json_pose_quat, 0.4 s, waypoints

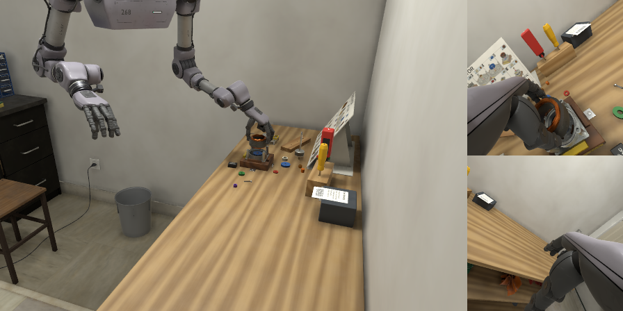R 322 -291 287, 35 -8 -93, 93 13 34, 96, tips 15 -12 123, 26 105 124, 5 106 125, -16 106 122, -40 102 103. L 343 361 116, 0 1 -100, -87 -49 0, 70, tips 16 -5 125, 24 -90 126, 5 -90 125, -12 -43 56, -28 -40 51. Base. Camera 1273 -666 658, -66 63 -41, 68 73 3
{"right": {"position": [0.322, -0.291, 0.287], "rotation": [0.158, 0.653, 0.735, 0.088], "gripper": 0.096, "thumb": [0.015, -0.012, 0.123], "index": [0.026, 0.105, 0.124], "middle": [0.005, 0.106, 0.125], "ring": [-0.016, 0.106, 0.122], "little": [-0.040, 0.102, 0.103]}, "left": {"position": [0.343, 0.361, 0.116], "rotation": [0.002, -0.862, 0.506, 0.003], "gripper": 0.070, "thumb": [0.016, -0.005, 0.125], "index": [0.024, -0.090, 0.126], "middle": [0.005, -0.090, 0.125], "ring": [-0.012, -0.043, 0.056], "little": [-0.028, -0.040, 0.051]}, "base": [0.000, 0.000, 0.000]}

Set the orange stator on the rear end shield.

{"right": {"position": [0.323, -0.291, 0.287]}, "left": {"position": [0.343, 0.363, 0.112], "rotation": [0.001, -0.863, 0.506, 0.000], "gripper": 0.055, "thumb": [0.019, -0.047, 0.117], "index": [0.022, -0.069, 0.124], "middle": [0.005, -0.067, 0.121]}}
